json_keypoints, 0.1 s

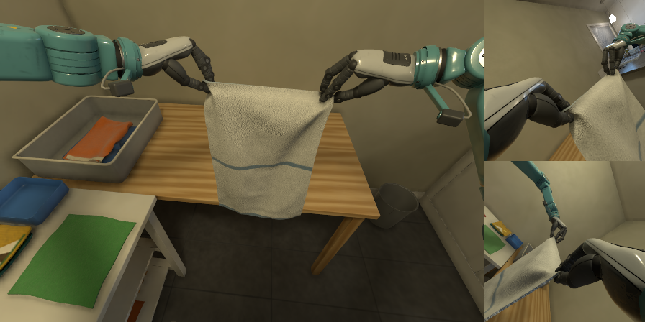R 528 -126 480, 31 54 -78, 7 81 59, 0, tips 16 39 125, 22 51 126, 5 50 125. L 530 121 492, 31 -53 -79, -67 47 -58, 0, tips 14 -39 125, 22 -50 126, 5 -53 126. Base. Head 6 46. Camera 115 8 698, 69 7 -72, 10 -99 0
{"right": {"points": [490.9, -191.5, 573.9, 527.3, -134.5, 474.3, 528.6, -118.3, 486.1], "thumb": [15.6, 38.7, 125.3], "index": [22.1, 50.9, 125.9], "middle": [4.9, 50.2, 125.3]}, "left": {"points": [493.2, 184.5, 587.5, 523.7, 126.0, 486.7, 537.1, 116.5, 498.3], "thumb": [14.2, -38.8, 125.1], "index": [22.3, -50.4, 125.7], "middle": [4.9, -52.6, 126.5]}, "base": [0.0, 0.0, 0.000], "head": [0.101, 0.800]}

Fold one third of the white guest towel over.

{"right": {"points": [490.8, -191.8, 574.1, 527.2, -134.9, 474.5, 528.6, -118.7, 486.2], "thumb": [19.1, 70.8, 110.5], "index": [19.0, 29.9, 116.2], "middle": [5.0, 40.6, 120.0]}, "left": {"points": [493.1, 184.9, 587.7, 523.6, 126.3, 487.0, 536.9, 116.9, 498.6], "thumb": [18.6, -70.6, 110.1], "index": [18.3, -29.1, 115.2], "middle": [4.9, -40.6, 119.4]}, "base": [0.2, 0.1, 0.000], "head": [0.100, 0.799]}
